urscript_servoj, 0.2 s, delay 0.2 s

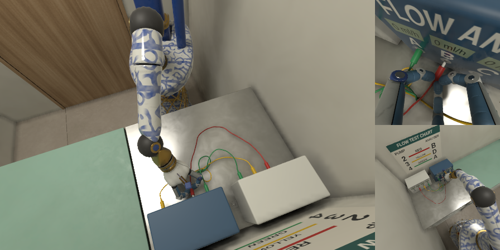R joints -23 45 -20 85 68 38 38, 690 202 32, 41 45 -79, 31 -89 -35, 6, tips 0 -14 133, 5 9 132, -7 6 131. Torso joints 503. Base. Camera 761 218 731, -43 -4 -90, 0 100 -4
servoj([-0.3981, 0.7840, -0.3521, 1.4882, 1.1824, 0.6630, 0.6588])
rq_move(244)
set_thumb([0.000, -0.014, 0.133])
set_index([0.005, 0.009, 0.132])
set_middle([-0.007, 0.006, 0.131])
set_torso([0.503])
set_base([0.000, 0.000, 0.0000])

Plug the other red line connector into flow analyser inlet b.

servoj([-0.3919, 0.7792, -0.3386, 1.4938, 1.2060, 0.6353, 0.6318])
rq_move(255)
set_thumb([0.000, -0.004, 0.127])
set_index([-0.003, -0.001, 0.124])
set_middle([0.002, -0.001, 0.124])
set_base([0.000, 0.000, 0.0001])
